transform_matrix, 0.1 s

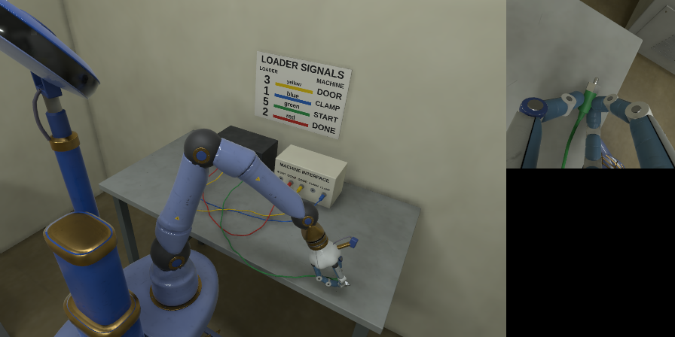R 296 -431 50, 11 -49 -86, -99 -3 -11, 8, tips 0 -18 146, 6 6 144, -5 7 143. Base. Camera -400 -539 874, 72 43 -55, 53 -85 3
matrix: -0.025 -0.994 0.107 0.296 -0.871 -0.031 -0.490 -0.431 0.491 -0.105 -0.865 0.050; gripper: 0.008; thumb: 0.000 -0.018 0.146; index: 0.006 0.006 0.144; middle: -0.005 0.007 0.143
base: 0.000 0.000 0.000

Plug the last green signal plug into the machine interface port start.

matrix: 0.109 -0.979 0.170 0.322 -0.861 -0.178 -0.476 -0.394 0.496 -0.095 -0.863 0.069; gripper: 0.000; thumb: 0.000 0.001 0.136; index: -0.005 -0.009 0.133; middle: 0.006 -0.006 0.132
